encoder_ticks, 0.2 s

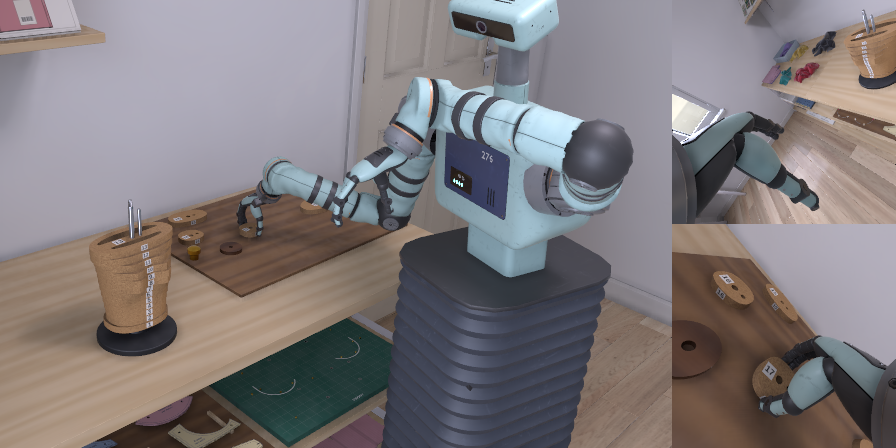R joints -2 17 39 107 25 -99 70, 294 -593 788, -1 0 -100, 26 -96 0, 49, tips 13 9 105, 18 70 106, 3 70 105. L joints 117 69 -79 127 113 -99 116, 431 118 1156, 0 0 -100, -100 0 0, 81, tips 13 10 103, 18 -89 104, 3 -90 105. Torso joints 257. Base. Camera 1071 1061 1668, -48 -77 -42, -86 50 6
2031,2246,2489,3263,2336,917,2850,49,13,9,105,18,70,106,3,70,105,3374,2830,1151,3487,3331,925,3363,81,13,10,103,18,-89,104,3,-90,105,257,0,0,2048

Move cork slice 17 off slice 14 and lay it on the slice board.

2021,2252,2478,3255,2335,933,2857,36,13,10,105,18,69,106,3,70,105,3374,2830,1151,3487,3331,925,3362,81,13,10,103,18,-89,104,3,-90,105,257,0,0,2048
